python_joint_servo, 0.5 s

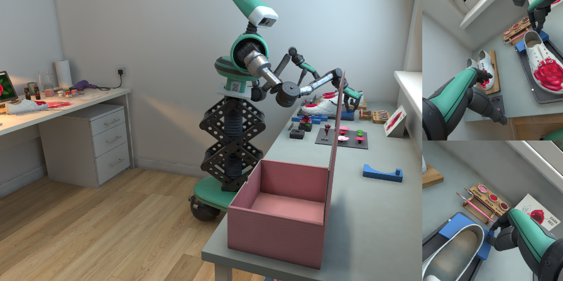R joints 52 35 -46 98 28 -76 52, 606 -141 50, 3 10 -99, 99 -12 1, 2, tips 16 35 125, 15 61 126, 6 45 63, -10 43 56, -22 41 51. L joints 15 -11 -19 140 -20 -111 3, 415 113 138, 0 0 -100, -100 0 0, 96, tips 15 12 123, 21 -106 124, 4 -106 125, -13 -107 122, -28 -104 102. Torso joints 203. Base. Camera 75 -1987 519, -11 94 -34, 99 12 -2
right.servo_j([0.915, 0.602, -0.808, 1.709, 0.483, -1.318, 0.915])
right.gripper.move(0.002)
right.move_thumb(0.016, 0.035, 0.125)
right.move_index(0.015, 0.061, 0.126)
right.move_middle(0.006, 0.045, 0.063)
right.move_ring(-0.010, 0.043, 0.056)
right.move_little(-0.022, 0.041, 0.051)
left.servo_j([0.270, -0.192, -0.324, 2.449, -0.351, -1.939, 0.056])
left.gripper.move(0.096)
left.move_thumb(0.015, 0.012, 0.123)
left.move_index(0.021, -0.106, 0.124)
left.move_middle(0.004, -0.106, 0.125)
left.move_ring(-0.013, -0.107, 0.122)
left.move_little(-0.028, -0.104, 0.102)
torso.move(0.203)
base.move(0.000, 0.000, 0.000)

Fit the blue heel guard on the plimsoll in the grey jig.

right.servo_j([0.937, 0.570, -0.840, 1.696, 0.432, -1.356, 0.924])
right.gripper.move(0.000)
right.move_thumb(0.014, 0.054, 0.118)
right.move_index(0.019, 0.041, 0.118)
right.move_little(-0.021, 0.041, 0.051)
